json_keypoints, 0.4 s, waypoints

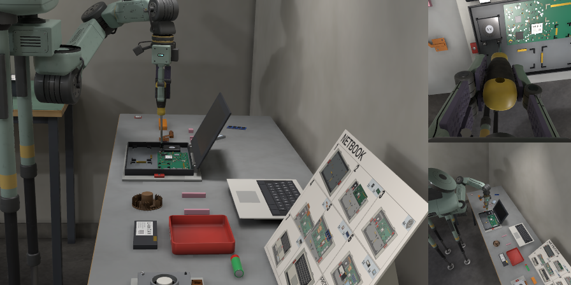R 523 18 192, 0 0 -100, -14 -99 0, 31. Base. Camera 486 -1881 592, 10 96 -28, 99 -9 4
{"arm": {"points": [522.9, 18.2, 311.8, 526.5, 43.1, 191.8, 519.4, -7.2, 191.9]}, "base": [0.0, 0.0, 0.000]}

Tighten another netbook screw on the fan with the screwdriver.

{"arm": {"points": [523.9, 16.7, 312.5, 511.1, 32.7, 192.5, 537.2, 0.6, 192.6]}, "base": [0.1, 0.4, 0.000]}
